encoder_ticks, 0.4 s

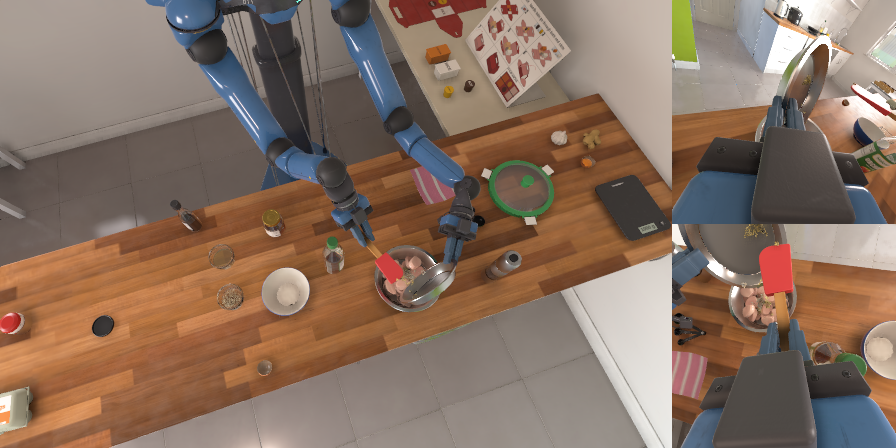R joints -23 45 90 -2 -94 2, 709 44 235, 62 23 -75, 34 -94 0, 17. L joints 16 43 58 71 -55 -57, 832 257 187, 81 -57 -16, -53 -82 22, 9. Torso joints 672. Base. Camera 1026 -132 1214, -37 11 -92, 32 95 -2
1785,2560,3073,2025,980,2072,17,2235,2543,2703,2854,1422,1402,9,672,0,0,2048

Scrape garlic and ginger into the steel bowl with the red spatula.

1774,2581,3056,2020,970,2088,0,2236,2536,2702,2880,1434,1387,0,672,0,0,2048
